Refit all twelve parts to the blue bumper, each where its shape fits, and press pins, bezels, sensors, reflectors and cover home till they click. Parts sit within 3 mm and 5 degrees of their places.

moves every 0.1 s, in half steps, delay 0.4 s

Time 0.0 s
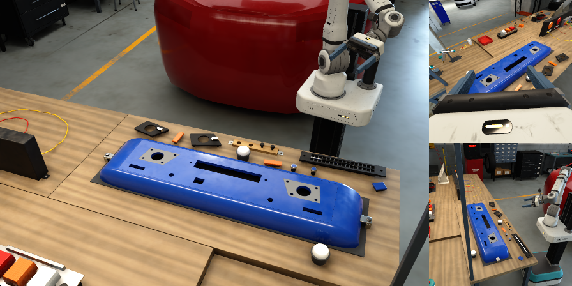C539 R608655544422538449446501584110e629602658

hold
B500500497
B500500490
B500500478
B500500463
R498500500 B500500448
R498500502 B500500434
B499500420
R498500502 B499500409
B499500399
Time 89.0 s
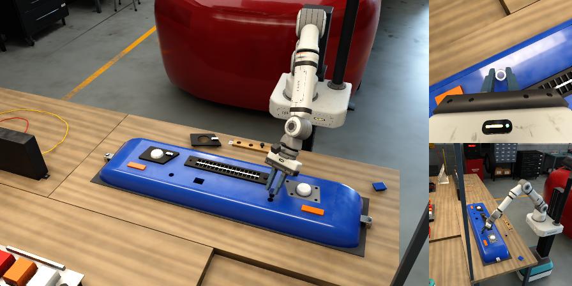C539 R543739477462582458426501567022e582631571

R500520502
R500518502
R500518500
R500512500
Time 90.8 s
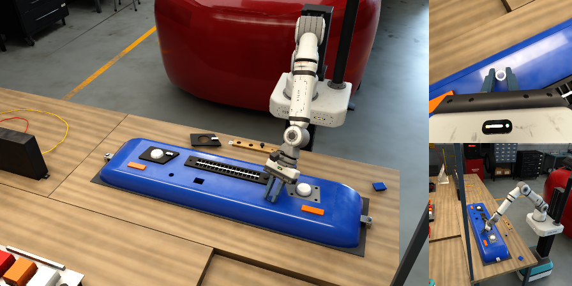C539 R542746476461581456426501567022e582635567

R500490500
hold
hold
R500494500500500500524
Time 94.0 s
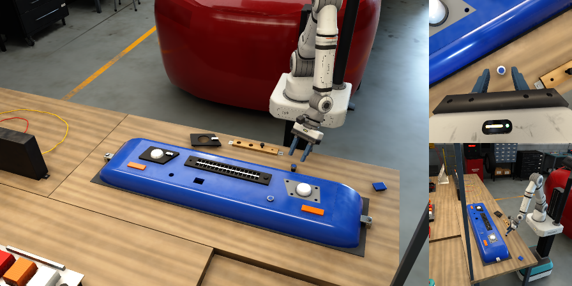C539 R576751535463585463431501572046e599614590

R489534493
R495530497
R498524500
R500518500
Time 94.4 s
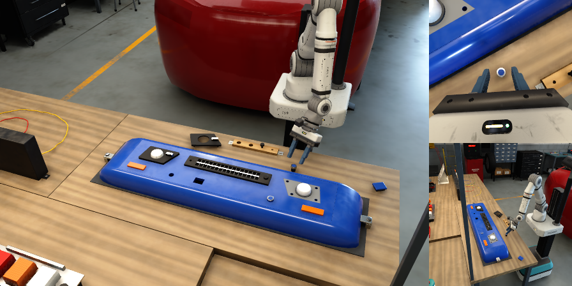C539 R574756533463585463431501572046e598617586

hold
hold
hold
R502500500500500500464
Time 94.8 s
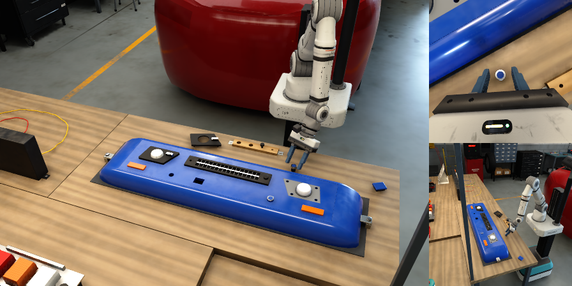C539 R574760533463585464431501572046e597621580

hold
R500500500
hold
hold
hold
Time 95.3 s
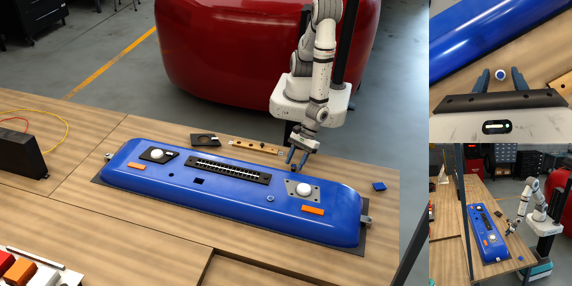C539 R574761533463585463431501572046e597621580

hold
hold
R500498500
R500488500
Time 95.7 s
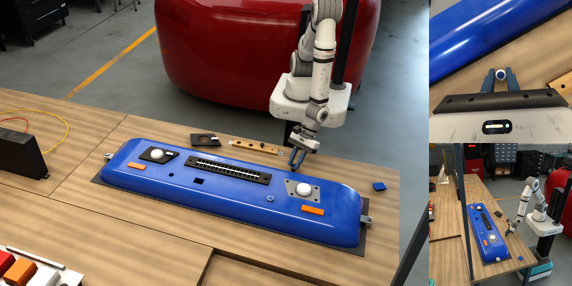C539 R574761533463585463431501572022e597621580

R500474500
R492452500500502500500
R480436497500504500500
R452428493500508500500
R427432489500514500500
R405442484500518500500
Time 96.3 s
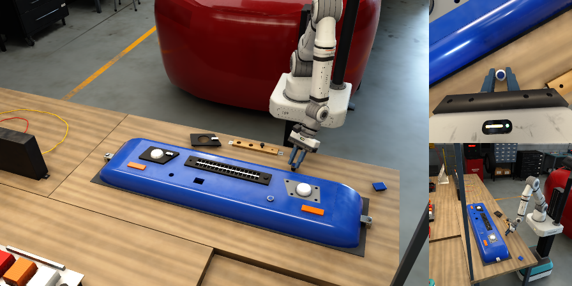C539 R574757533463585463431501572022e597618584

R397452483500518500500
R393462482500518500500
R391470483500518500500
R389476483502518502500
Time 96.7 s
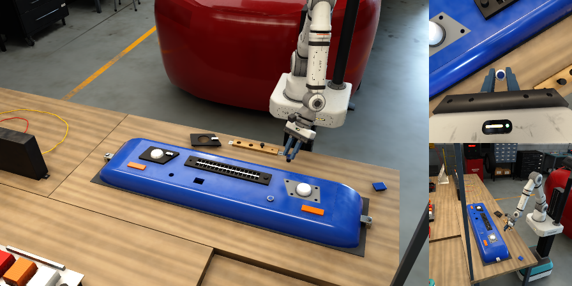C539 R563744531461585466436501577022e592612596

R387480482502516502500
R388482480500514502500
R387486482500514500500
R389488483500514500500
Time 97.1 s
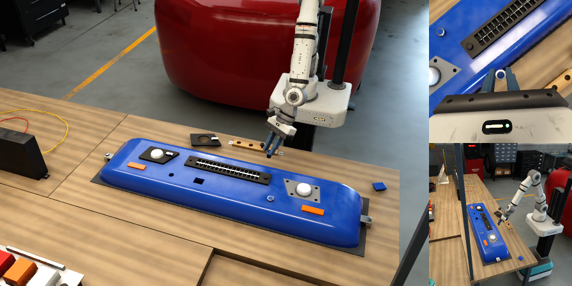C539 R541737528457586471446501584022e584612597

R389492481500512500500
R388494480500512502500
R386496480500510502500
R387500482500510502500
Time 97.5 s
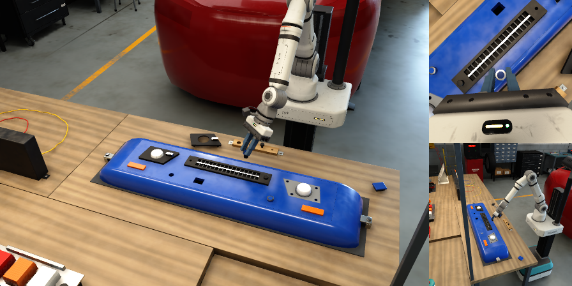C539 R518733525454586476455501589022e574616594

R388504480500508502500
R389508481500508502500
R389510481500508500500
R397514483500508500500
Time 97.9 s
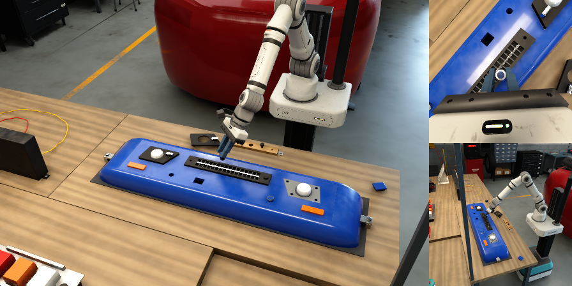C539 R493732520452586480463501593022e563623589

R409518485
R437516490500502502500
R461512493500502502500
R482504498
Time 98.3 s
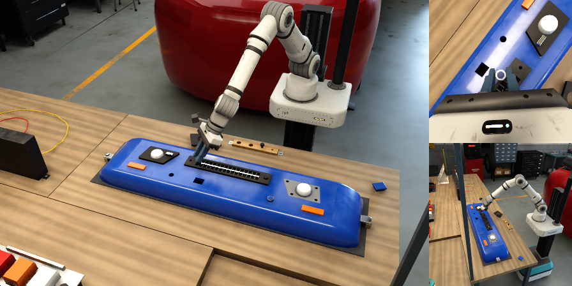C539 R473734517451586483468500595022e551633585

hold
hold
hold
hold
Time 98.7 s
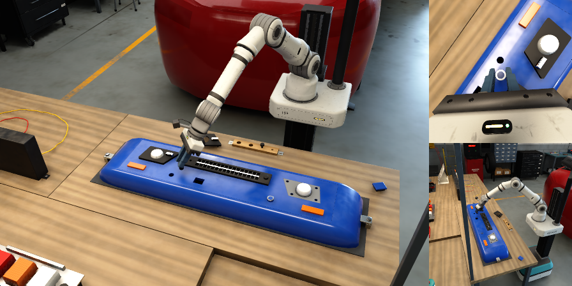C539 R462737515450585484470500595022e545639582

R487502495
R472504489
R462510485498500500500
R464510486
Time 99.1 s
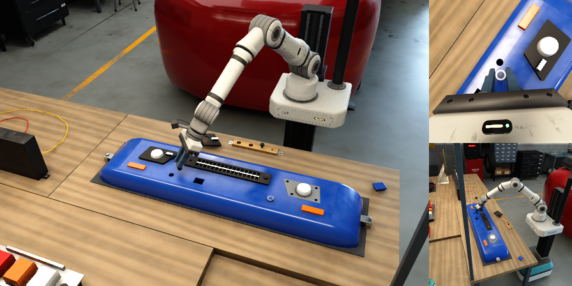C539 R461737515450585484470500595022e545639582

R476510490
R485510494
R494514499
R498518500
